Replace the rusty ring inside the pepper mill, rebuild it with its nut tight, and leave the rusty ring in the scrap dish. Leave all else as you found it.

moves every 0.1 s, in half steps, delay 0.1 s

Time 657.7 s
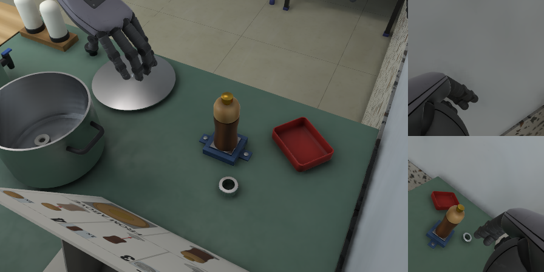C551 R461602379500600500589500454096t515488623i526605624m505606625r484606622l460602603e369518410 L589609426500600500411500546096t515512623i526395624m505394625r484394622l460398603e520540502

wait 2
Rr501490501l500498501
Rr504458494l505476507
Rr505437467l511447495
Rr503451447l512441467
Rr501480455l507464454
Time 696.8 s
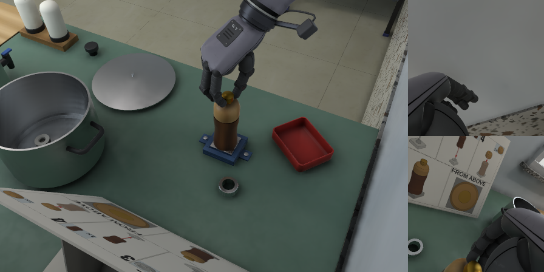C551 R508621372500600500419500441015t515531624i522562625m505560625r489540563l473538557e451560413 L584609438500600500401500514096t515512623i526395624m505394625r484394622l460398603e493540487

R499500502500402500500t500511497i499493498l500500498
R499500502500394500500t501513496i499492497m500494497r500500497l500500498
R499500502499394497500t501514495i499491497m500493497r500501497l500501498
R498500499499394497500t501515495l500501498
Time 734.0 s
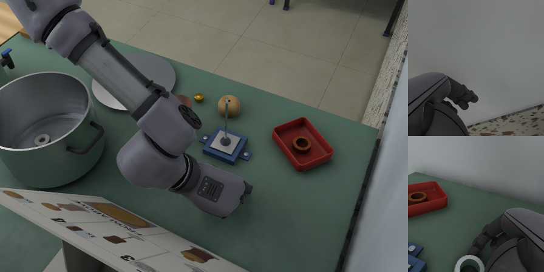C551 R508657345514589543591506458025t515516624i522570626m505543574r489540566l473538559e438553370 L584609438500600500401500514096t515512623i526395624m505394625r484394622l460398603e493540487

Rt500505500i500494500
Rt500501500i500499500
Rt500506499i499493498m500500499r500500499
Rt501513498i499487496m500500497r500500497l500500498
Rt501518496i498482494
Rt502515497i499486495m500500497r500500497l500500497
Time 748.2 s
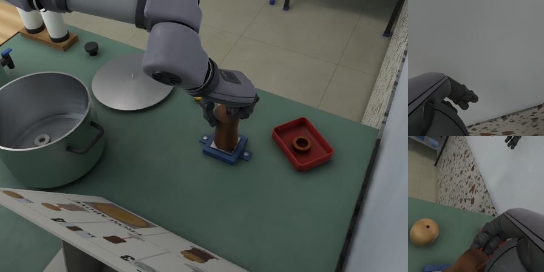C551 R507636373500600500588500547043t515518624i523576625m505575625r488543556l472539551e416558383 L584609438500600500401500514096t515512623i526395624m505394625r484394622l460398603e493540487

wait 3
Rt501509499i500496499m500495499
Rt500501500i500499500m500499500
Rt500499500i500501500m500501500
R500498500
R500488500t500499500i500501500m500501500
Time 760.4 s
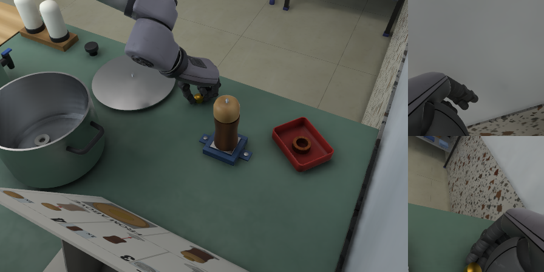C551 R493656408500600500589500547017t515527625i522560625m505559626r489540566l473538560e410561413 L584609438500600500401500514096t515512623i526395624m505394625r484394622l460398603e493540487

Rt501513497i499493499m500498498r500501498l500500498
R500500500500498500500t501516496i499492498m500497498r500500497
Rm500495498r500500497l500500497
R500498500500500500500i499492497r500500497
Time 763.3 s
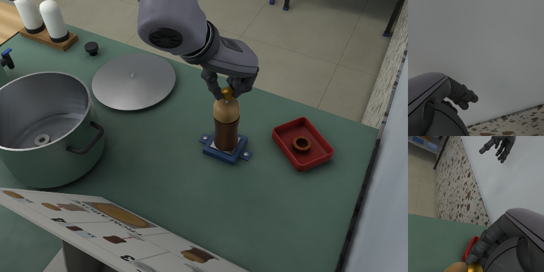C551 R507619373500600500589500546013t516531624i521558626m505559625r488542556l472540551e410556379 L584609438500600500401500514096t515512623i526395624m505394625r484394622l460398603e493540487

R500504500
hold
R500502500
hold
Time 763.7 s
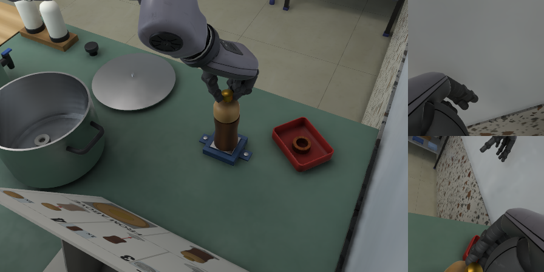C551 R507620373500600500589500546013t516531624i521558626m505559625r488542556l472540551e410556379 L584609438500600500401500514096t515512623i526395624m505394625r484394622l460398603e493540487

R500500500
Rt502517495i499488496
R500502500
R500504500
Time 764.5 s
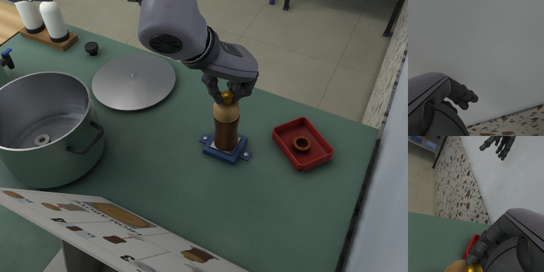C551 R508621373500600500592500538013t515530624i521558626m505559625r488542556l472540551e410556381 L584609438500600500401500514096t515512623i526395624m505394625r484394622l460398603e493540487

R500504500500580500500t502517495
R501502498499594502500t503518494i499490496m500494498
R501502498497602501500
R501504498497602501500
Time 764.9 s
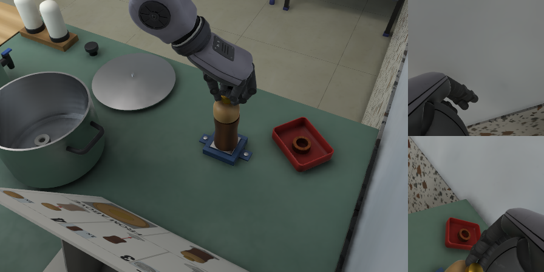C551 R508621373499600501597501475013t515530624i521557625m505559625r488543556l472540551e408560400 L584609438500600500401500514096t515512623i526395624m505394625r484394622l460398603e493540487

R501502498497602501500
R501502498497602501500
R500502500497602501500
R499502497497604501500
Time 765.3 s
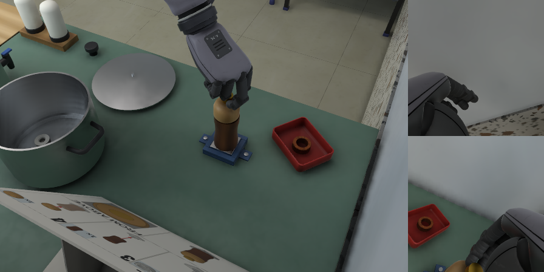C551 R508621372500600501554501416013t515530624i521558625m505559625r488543556l472540551e417562416 L584609438500600500401500514096t515512623i526395624m505394625r484394622l460398603e493540487

R499502497499604502500
R499502497499604502500
R498502496499604502500
R497502498499604502500
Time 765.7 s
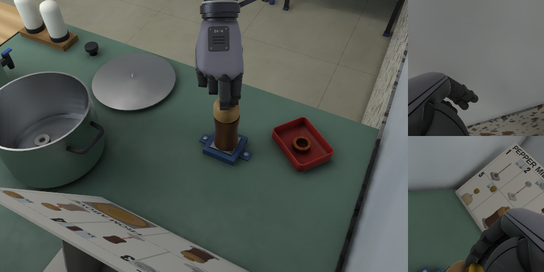C551 R508621372501600501483501402013t515530624i521557625m505559625r488543556l472540551e434562419 L584609438500600500401500514096t515512623i526395624m505394625r484394622l460398603e493540487

R497502498499604502500
R498502499501600503500
R497502501501592503500
R497502501501574503500
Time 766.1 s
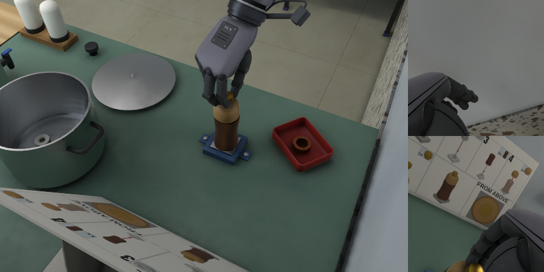C551 R507621372501600500422501437013t515530624i521557625m505559625r488543556l472540551e451560413 L584609438500600500401500514096t515512623i526395624m505394625r484394622l460398603e493540487

R497502501501544503500
hold
R497502501502504501500
hold
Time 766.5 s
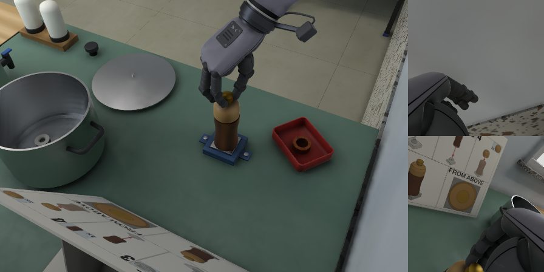C551 R507621372500600500411500454013t515530624i521557625m505559625r488543556l472540551e455559410 L584609438500600500401500514096t515512623i526395624m505394625r484394622l460398603e493540487

R500502500
Rt502513496i499492497m500496498
Rt501504499i500497499m500498499
R500502500500494500500t500499500i500501500m500501500
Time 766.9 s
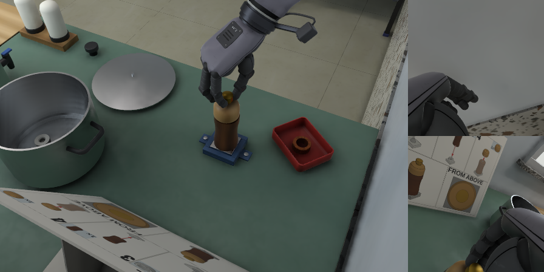C551 R507621372500600500411500454014t515530624i521558625m505559625r488543556l472540551e455559410 L584609438500600500401500514096t515512623i526395624m505394625r484394622l460398603e493540487

R499502502500468500500
R499502502501440498500i500501500m500501500
R499502502501416498500t500499500i500501500m500501500
R499500502498402499500t500497500i500503500m500503500
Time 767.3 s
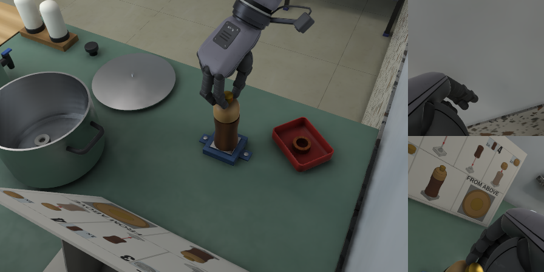C551 R507621372500600501435501424018t515528624i522560626m505561625r488543556l472540551e447561415 L584609438500600500401500514096t515512623i526395624m505394625r484394622l460398603e493540487

R498500503498394499500t500495500i501507500m500506500r500499503l500499502
R499500502498394499500t500497500i501508499r500497506l500499504
R500498500498394499500t500501500i500505500r500497507l500499504
R500498500499392497500i500501500r500498506l500499505
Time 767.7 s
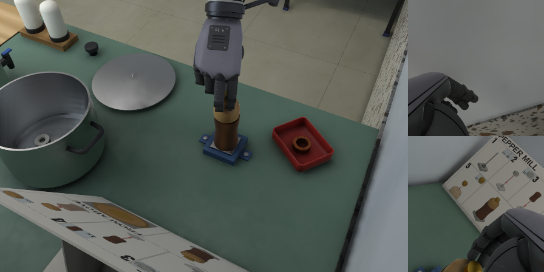C551 R507621372499600500506500400028t515524624i522568625m505567625r489540562l473539554e428562419 L584609438500600500401500514096t515512623i526395624m505394625r484394622l460398603e493540487

R498498499501394498500r500500504l500499504
R498498499501396498500t500501500l500499503
R500498500499394497500l500500502
R500498500499394497500r500500501l500500501
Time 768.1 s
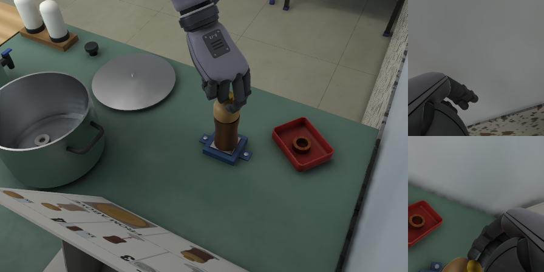C551 R507621372499600500574501433026t515526624i522567625m505567625r489540565l473538559e412561412 L584609438500600500401500514096t515512623i526395624m505394625r484394622l460398603e493540487

R500498500501396498500
R501496498501394498500
R501498498503394499500
R502498501503394499500
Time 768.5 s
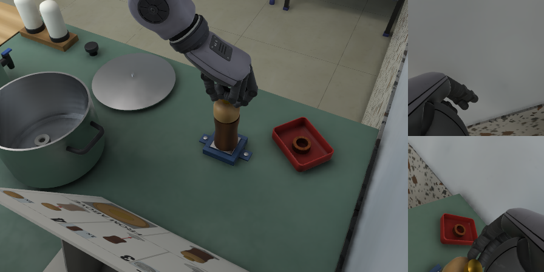C551 R507622372499600499600501504026t515526624i522567625m505567625r489540566l473538559e407558392 L584609438500600500401500514096t515512623i526395624m505394625r484394622l460398603e493540487

R502496501504394498500
R500496500503394499500
R501496498503394499500
R503498499504394500500
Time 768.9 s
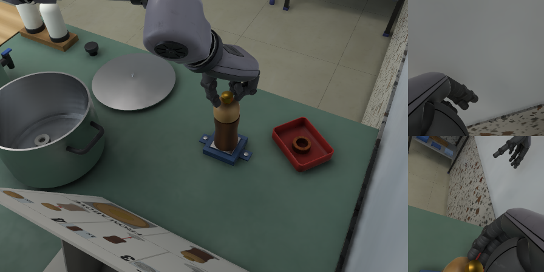C551 R507621372500600498569501572026t515526624i522567625m505567625r489540566l473538559e416555374 L584609438500600500401500514096t515512623i526395624m505394625r484394622l460398603e493540487

R503498499503396502500
R503498499502394501500
R502498501502392501500
R502498501501394503500
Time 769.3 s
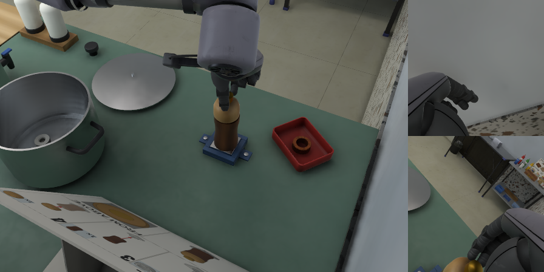C551 R507621372501600499500501600026t515526624i522567625m505567625r489540566l473538559e437556375 L584609438500600500401500514096t515512623i526395624m505394625r484394622l460398603e493540487

R502496501501406503500
R502496501501420503500
R500498500501454503500
hold
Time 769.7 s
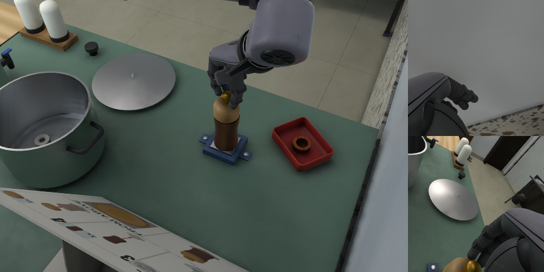C551 R508621373501600500448500585026t515526624i522567625m505567625r489540566l473538559e452556383 L584609438500600500401500514096t515512623i526395624m505394625r484394622l460398603e493540487

R498500499499496502500
hold
hold
Rt500502500i500498500m500498500
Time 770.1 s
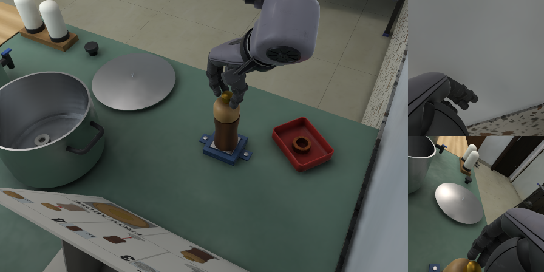C551 R507621372500600500446500584026t515526624i522567625m505567625r489540566l473538559e452556384 L584609438500600500401500514096t515512623i526395624m505394625r484394622l460398603e493540487

Rt500505500i500495500m500495500
Rt500505500m500495500
Rt500505500i500495500m500495500
Rt500499500i500495500m500495500
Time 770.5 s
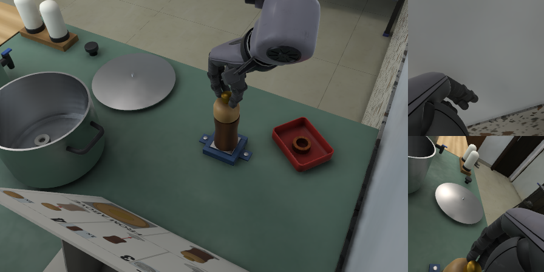C551 R507621372500600500446500584017t515530625i522562626m505562625r489540566l473538559e452556384 L584609438500600500401500514096t515512623i526395624m505394625r484394622l460398603e493540487

Ri500499500m500497500
Rt500508498i500497499m500498499r500500499
R500500500500506500500t501517495i500495498m500496497r500500497l500500498
R500500500500532500500t501515496
R498500499500562500500r500500497l500500497
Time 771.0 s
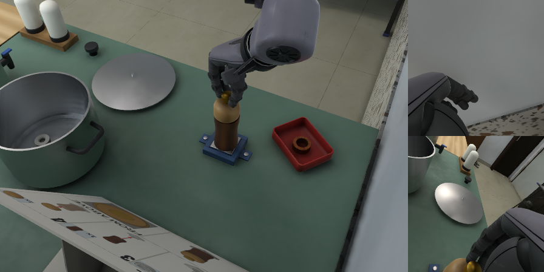C551 R507621373500600500450500587014t515532624i522561625m505561625r489540564l473538558e450556382 L584609438500600500401500514096t515512623i526395624m505394625r484394622l460398603e493540487

R498500496500584500500i499493498m500494498r500500497
R498500499500600500500t502515495m500493497l500500498
R500500500500604500500t503516495i499492497m500492497r500500497l500500498
R500500500501604498500t503517495l500500498
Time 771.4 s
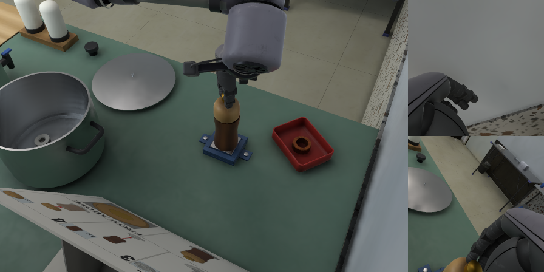C551 R507621372499600499510501599014t514532624i522561625m505561625r489540561l473538555e433555373 L584609438500600500401500514096t515512623i526395624m505394625r484394622l460398603e493540487

R500500500499608497500r500501497l500501498
R499500502499606497500l500501498
R499500502499606497500
R500500500499606497500r500501498l500501498
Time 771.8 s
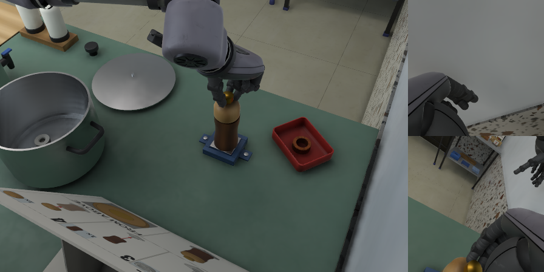C551 R507621372499600500577501563014t515532624i522561625m505560625r488541558l473539553e413555376 L584609438500600500401500514096t515512623i526395624m505394625r484394622l460398603e493540487

R500500500499604497500
R500500500498606499500
R500500500498606499500
R502500501498604499500
